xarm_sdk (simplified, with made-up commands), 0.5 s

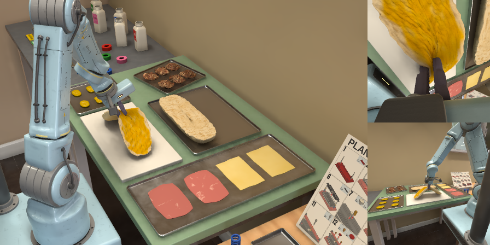R 349 266 988, 35 0 -94, 94 -2 35, 7. Base. Camera -65 -979 1787, 38 75 -55, 88 -48 -4
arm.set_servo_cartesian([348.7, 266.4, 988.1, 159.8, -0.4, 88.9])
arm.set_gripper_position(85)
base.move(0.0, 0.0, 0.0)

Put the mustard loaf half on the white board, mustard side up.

arm.set_servo_cartesian([320.8, 267.7, 915.0, 159.9, -0.4, 88.8])
arm.set_gripper_position(81)
base.move(0.0, 0.1, 0.0)
